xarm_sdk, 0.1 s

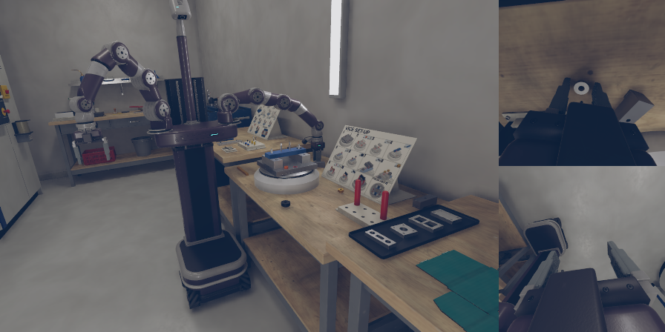R 269 -478 255, 0 0 -100, 0 -100 0, 94. L 129 723 13, 0 0 -100, 97 -25 -1, 44. Base. Camera 1553 -272 537, -89 34 -30, 37 93 -6
right.set_servo_cartesian([268.8, -478.2, 255.2, -180.0, 0.1, 0.0])
right.set_gripper_position(850)
left.set_servo_cartesian([129.4, 723.2, 13.4, -179.7, -0.1, 75.6])
left.set_gripper_position(396)
base.move(0.0, 0.0, 0.0)

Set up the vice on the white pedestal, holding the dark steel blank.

right.set_servo_cartesian([268.8, -478.3, 255.1, -180.0, 0.0, 0.0])
left.set_servo_cartesian([128.9, 723.1, 13.3, -179.7, -0.2, 75.6])
left.set_gripper_position(34)
base.move(-0.2, 0.0, 0.0)
